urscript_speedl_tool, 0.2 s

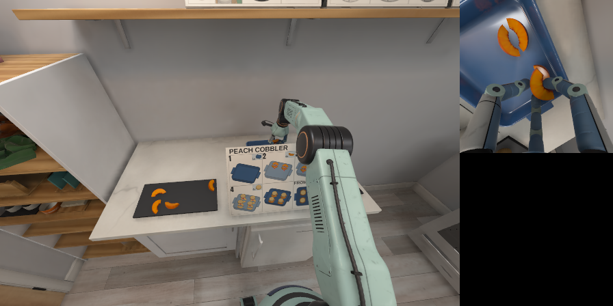R 262 572 694, -1 97 22, 80 -13 59, 24, tips 0 -19 147, 19 10 147, -17 9 147. Base. Camera 656, 0 69 72, 100 0 0

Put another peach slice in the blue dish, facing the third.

speedl(in_tool([-0.074, 0.020, 0.057, 0.22, -0.25, -0.03]), a=5)
rq_move(238)
set_thumb([0.000, 0.000, 0.000])
set_index([0.000, 0.000, 0.000])
set_middle([0.000, 0.000, 0.000])
set_base([0.000, 0.000, 0.00])
